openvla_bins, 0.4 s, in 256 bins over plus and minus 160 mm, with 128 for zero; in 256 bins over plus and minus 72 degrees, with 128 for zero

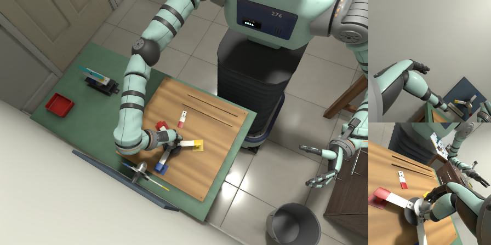R -46 66 843, 12 34 93, 96 -29 -1, 21, tips 12 21 105, 20 54 106, 5 54 105. L 337 115 660, -100 -1 0, 1 -87 48, 81, tips 13 10 103, 18 -89 104, 3 -89 105. Base. Camera 867, -11 -37 -92

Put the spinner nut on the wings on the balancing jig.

129 130 135 130 128 128 17 128 128 128 128 128 128 128 128 128 128 128 128 128 128 128 255 128 128 128 128 128 128 128 128 128 128 128 128
